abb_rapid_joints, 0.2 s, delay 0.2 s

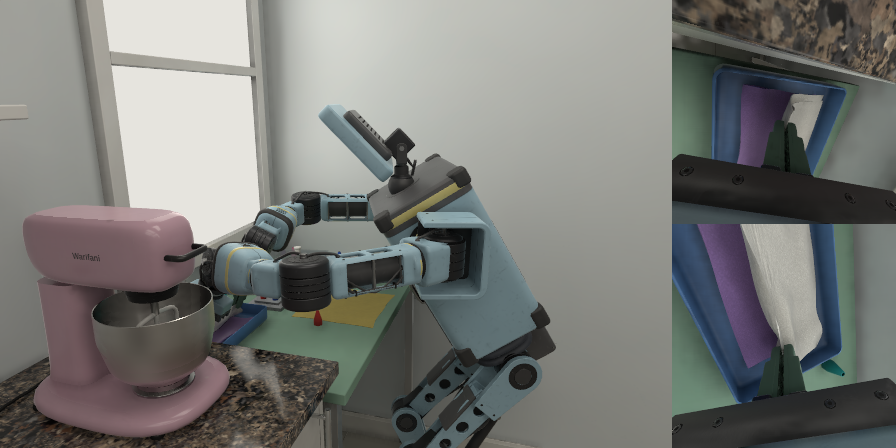R joints 122 8 -96 83 68 -87 7, 596 -13 65, 40 -15 -91, 85 -31 42, 3. L joints 122 34 -96 85 78 -64 125, 662 164 65, 40 -15 -91, 85 -31 42, 2. Torso joints 363. Base. Camera 292 1292 609, 1 -97 -24, -100 0 -3
T_ROB_R: MoveAbsJ [122.2,8.1,-96.1,83.3,67.7,-87.3,6.7], vmax, fine, tool0;
T_ROB_R: g_MoveTo 2.7;
T_ROB_L: MoveAbsJ [122.2,34.1,-96.4,85.4,78.2,-63.6,124.8], vmax, fine, tool0;
T_ROB_L: g_MoveTo 2.2;
Set_torso [363.0];
Set_base [0.0,0.0,0.0];

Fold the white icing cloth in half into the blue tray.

T_ROB_R: MoveAbsJ [120.5,7.9,-97.0,86.2,66.1,-87.5,10.2], vmax, fine, tool0;
T_ROB_R: g_MoveTo 5.6;
T_ROB_L: MoveAbsJ [120.7,36.7,-97.1,90.1,75.5,-62.5,127.5], vmax, fine, tool0;
T_ROB_L: g_MoveTo 0.0;
